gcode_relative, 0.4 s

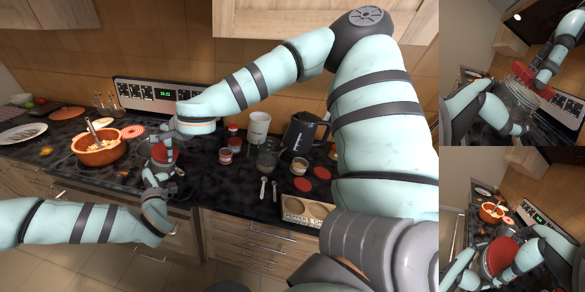R 470 -91 281, 14 27 -95, 99 0 14, 68, tips 10 -3 105, 19 77 106, 4 78 105. L 489 -85 208, 63 -74 -23, -77 -58 -26, 52, tips 13 -6 104, 17 -72 104, 3 -70 107. Base. Camera 86 -46 578, 67 -41 -62, -51 -86 2

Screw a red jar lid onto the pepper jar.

T1 G91 G1 X3.7 Y6.7 Z-19.2 A-0.2 B4.8 C1.4 S53.1
T1 M100 (thumb) 1.7 -0.3 -0.2
T2 G91 G1 X0.4 Y0.1 Z-0.1 A0.0 B0.0 C0.0 S37.2
